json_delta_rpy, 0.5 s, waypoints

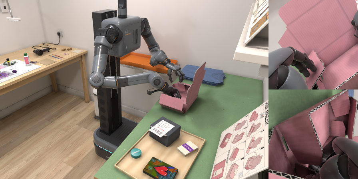R 572 -159 48, 73 -16 -67, 3 98 -20, 0, tips 17 37 123, 24 53 124, 6 50 123, -14 43 56. L 465 67 93, 34 -11 -93, -93 9 -35, 61, tips 17 -8 123, 27 -85 125, 6 -85 125, -13 -40 67. Base. Camera 904 -1203 741, -47 74 -49, 85 53 1

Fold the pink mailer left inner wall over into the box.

{"right": {"position": {"x": 1.1, "y": -0.9, "z": -5.5}, "rotation": {"roll": -0.3, "pitch": 0.7, "yaw": -0.1}, "thumb": {"thumb_x": 1.9, "thumb_y": 16.8, "thumb_z": -6.5}, "index": {"index_x": -1.0, "index_y": -12.3, "index_z": -5.3}, "middle": {"middle_x": 0.0, "middle_y": -2.4, "middle_z": -0.6}, "ring": {"ring_x": 0.1, "ring_y": 0.1, "ring_z": 0.0}}, "left": {"position": {"x": 17.3, "y": -11.1, "z": -18.5}, "rotation": {"roll": 4.1, "pitch": -1.8, "yaw": 7.8}, "index": {"index_x": -0.2, "index_y": -0.2, "index_z": -0.1}, "middle": {"middle_x": 0.0, "middle_y": -0.2, "middle_z": 0.0}, "ring": {"ring_x": 0.0, "ring_y": -0.5, "ring_z": 0.1}}}
